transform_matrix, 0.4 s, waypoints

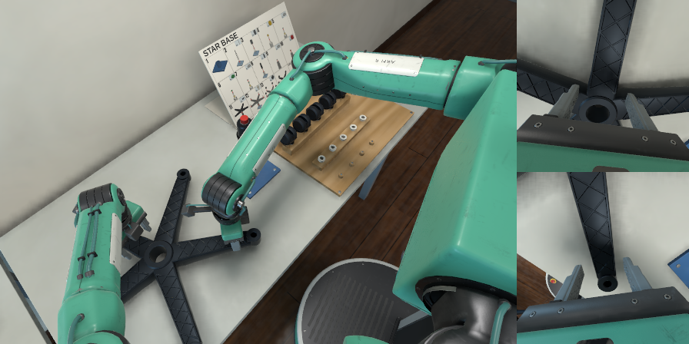R 497 110 76, -1 -1 -100, 68 -73 0, 64. L 709 259 75, 1 0 -100, 11 -99 0, 75. Base. Camera 243 350 843, 32 -47 -82, -85 -52 -3
right matrix: 0.734 0.679 -0.009 0.497 0.679 -0.734 -0.008 0.110 -0.012 0.000 -1.000 0.076; gripper: 0.064
left matrix: 0.993 0.115 0.006 0.709 0.115 -0.993 -0.002 0.259 0.006 0.003 -1.000 0.075; gripper: 0.075
base: 0.000 0.000 0.000

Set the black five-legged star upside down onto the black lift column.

right matrix: 0.734 0.679 -0.006 0.499 0.679 -0.734 -0.001 0.111 -0.006 -0.003 -1.000 0.024
left matrix: 0.993 0.115 0.006 0.709 0.115 -0.993 -0.002 0.259 0.005 0.003 -1.000 0.013
